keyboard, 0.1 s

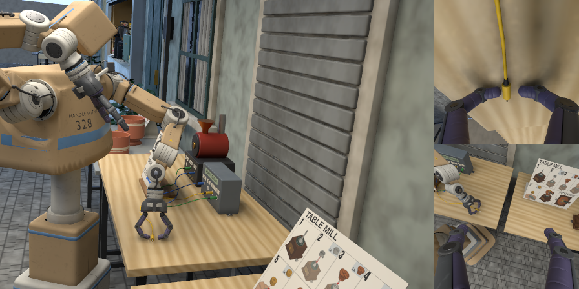R -249 243 1156, 54 81 25, 51 -7 -86, 126, tips 0 -74 146, 0 74 147. L -164 711 1436, 3 95 -31, 99 0 12, 25, tips 0 26 129, 0 -16 130. Base. Camera 710, 2 23 97, 100 -9 0

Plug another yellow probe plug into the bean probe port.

L> x2 index 0 1 0
